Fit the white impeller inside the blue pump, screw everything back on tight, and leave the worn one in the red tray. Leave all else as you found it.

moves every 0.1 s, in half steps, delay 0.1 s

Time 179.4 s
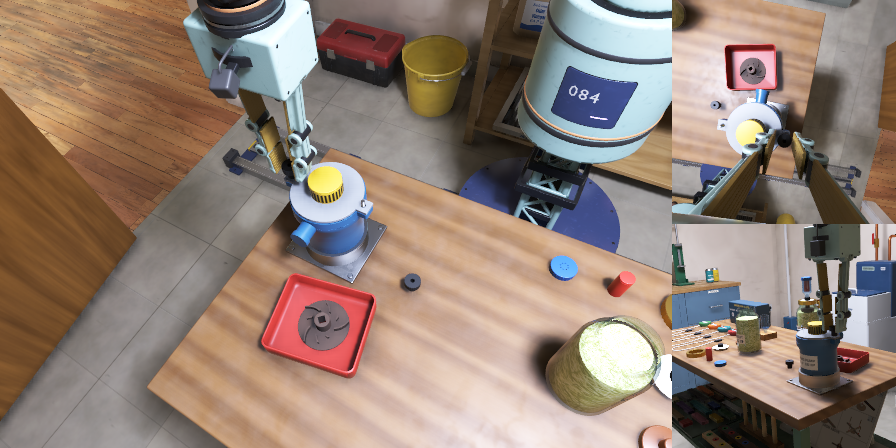C555 R467624364500600500405500533033e531447399

R499500502500418500500
R500500500500418500500
R500500500500416500500
R500500500500416500500
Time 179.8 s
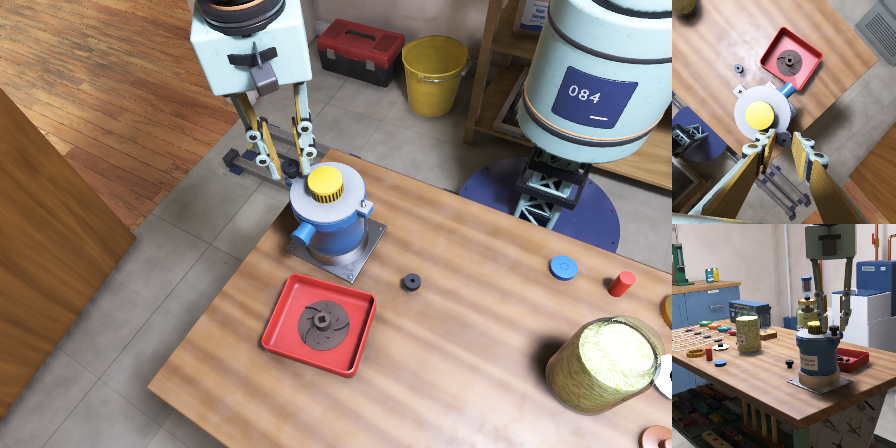C555 R466624364500600500404500472033e531447399

R500500500500418500500
R500500500500418500500
R500500500500418500500
R500500500500418500500
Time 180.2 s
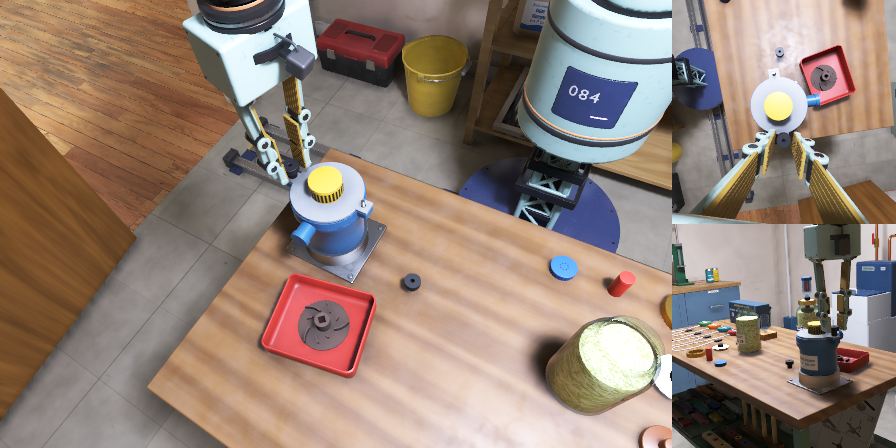C555 R466624364500600500438500421033e531447399

R500500500500418500500
R500500500500416500500
R500500500500416500500
R500500500500418500500
